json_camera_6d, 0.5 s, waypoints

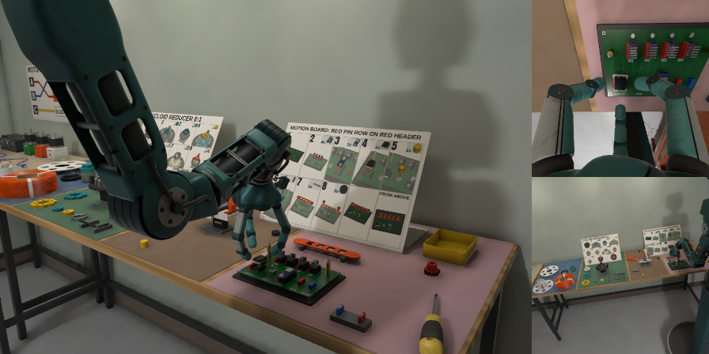R -16 146 881, 2 97 24, 37 22 -90, 50, tips 0 -33 152, 29 16 152, -29 17 152. Base. Camera 414, -2 -97 -24
{"arm": {"position": [-0.016, 0.146, 0.881], "rotation": [0.929, -0.105, 0.353, 0.368, 0.219, -0.904], "gripper": 0.050, "thumb": [0.000, -0.033, 0.152], "index": [0.029, 0.016, 0.152], "middle": [-0.029, 0.017, 0.152]}, "base": [0.000, 0.000, 0.000]}

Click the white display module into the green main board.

{"arm": {"position": [-0.016, 0.170, 0.889], "rotation": [0.948, -0.089, 0.307, 0.319, 0.222, -0.921], "gripper": 0.042, "thumb": [0.000, -0.032, 0.152], "index": [0.027, 0.015, 0.152], "middle": [-0.027, 0.015, 0.152]}, "base": [0.000, 0.000, 0.000]}
